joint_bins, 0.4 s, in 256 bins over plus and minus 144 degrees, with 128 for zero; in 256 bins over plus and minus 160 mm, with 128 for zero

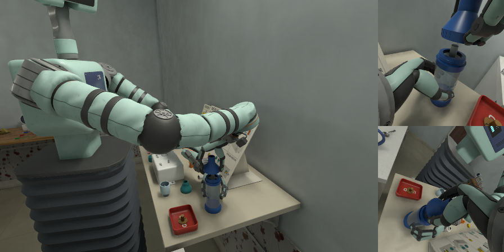R joints 61 37 -56 67 151 -132 -67, 443 -176 1076, 0 0 -100, -91 41 0, 46, tips 13 9 105, 18 68 105, 3 68 106. L joints 56 9 -85 58 -145 2 -85, 450 -173 965, -24 -78 -57, -96 30 0, 45, tips 13 -9 104, 18 -67 105, 4 -68 105. Torso joints 442. Base. Camera 311 -740 1403, 11 95 -30, 99 -13 -4

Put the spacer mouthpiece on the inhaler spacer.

128 128 128 128 128 128 128 100 128 128 128 128 128 128 128 128 128 128 128 128 127 128 128 128 94 128 128 127 128 130 127 128 131 128 128 128 128 128
